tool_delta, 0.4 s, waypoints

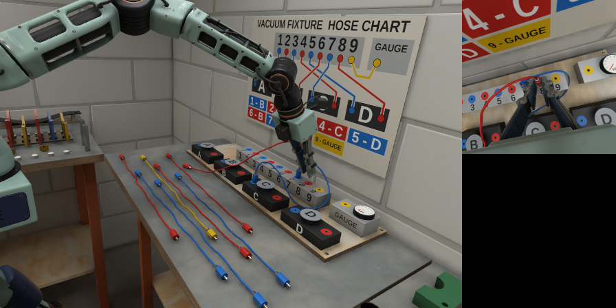R 229 334 797, 40 88 25, 53 0 -85, 14. Base. Camera 1287, 2 36 93, 100 -6 0

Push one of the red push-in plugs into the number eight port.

R490501515500500500486 B500500500
